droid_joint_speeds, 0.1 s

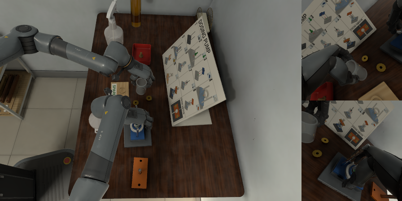R joints 81 25 -75 73 -132 78 -101, 615 67 61, 0 -3 -100, 99 -17 1, 74, tips 16 1 124, 28 92 125, 6 92 124, -17 92 121. L joints 47 59 -48 94 57 -56 27, 681 244 70, 0 1 -100, -96 29 1, 43, tips 16 -15 123, 26 -74 125, 6 -76 125, -14 -67 121. Torso joints 545. Camera 555 -217 844, 17 42 -89, 96 -27 5

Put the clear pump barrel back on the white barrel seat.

[0.26, 0.16, 0.16, 0.13, 0.25, 0.24, -0.14, 0.22, 0.000, 0.000, 0.000, 0.000, 0.000, 0.000, 0.000, 0.000, 0.000, 0.000, 0.000, 0.000, 0.00, 0.00, 0.00, 0.00, 0.00, 0.00, 0.00, 0.70, 0.000, 0.000, 0.000, 0.000, 0.000, 0.000, 0.000, 0.000, 0.000, 0.000, 0.000, 0.000, 0.000]
